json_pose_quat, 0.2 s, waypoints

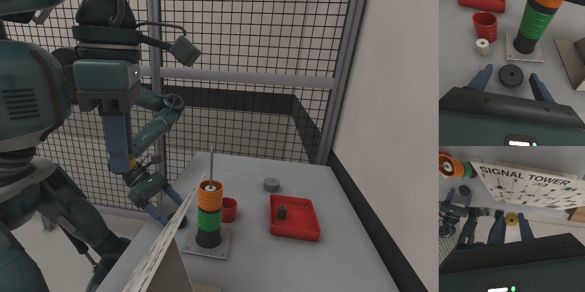R 484 -245 1084, 0 0 -100, 37 -93 -1, 27. L 445 24 796, 80 -14 -58, -18 -98 0, 78. Base. Camera 657 -506 1217, -16 92 -36, 98 19 5
{"right": {"position": [0.484, -0.245, 1.084], "rotation": [0.003, -0.982, -0.187, 0.002], "gripper": 0.027}, "left": {"position": [0.445, 0.024, 0.796], "rotation": [0.041, 0.885, -0.078, 0.457], "gripper": 0.078}, "base": [0.000, 0.000, 0.000]}

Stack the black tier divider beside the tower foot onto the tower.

{"right": {"gripper": 0.000}, "left": {"position": [0.451, 0.023, 0.785], "rotation": [0.042, 0.885, -0.079, 0.457]}}
